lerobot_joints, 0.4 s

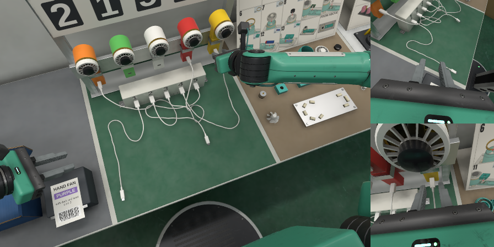R joints 96 49 -101 115 -137 66 78, 678 -210 141, 76 2 -65, 3 -100 0, 27. L joints 114 88 -111 122 -53 56 -49, 472 311 179, 22 -72 -66, -95 -30 1, 30. Torso joints 538. Base. Camera 253 84 766, 34 -15 -93, -34 -94 3
{"right_j1.pos": 96.4, "right_j2.pos": 49.4, "right_j3.pos": -100.8, "right_j4.pos": 115.1, "right_j5.pos": -137.4, "right_j6.pos": 65.5, "right_j7.pos": 77.8, "right_grip.pos": 24, "left_j1.pos": 114.0, "left_j2.pos": 87.6, "left_j3.pos": -110.8, "left_j4.pos": 121.7, "left_j5.pos": -53.0, "left_j6.pos": 55.9, "left_j7.pos": -48.6, "left_grip.pos": 27, "t1.pos": 538.0, "forward.pos": 0.0, "left.pos": 0.0, "turn_left.pos": 0.0}

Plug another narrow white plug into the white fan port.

{"right_j1.pos": 100.0, "right_j2.pos": 60.8, "right_j3.pos": -101.9, "right_j4.pos": 123.5, "right_j5.pos": -130.2, "right_j6.pos": 53.7, "right_j7.pos": 62.1, "right_grip.pos": 24, "left_j1.pos": 112.1, "left_j2.pos": 74.4, "left_j3.pos": -109.6, "left_j4.pos": 120.6, "left_j5.pos": -52.7, "left_j6.pos": 58.9, "left_j7.pos": -51.1, "left_grip.pos": 27, "t1.pos": 537.6, "forward.pos": 0.0, "left.pos": 0.0, "turn_left.pos": 0.0}
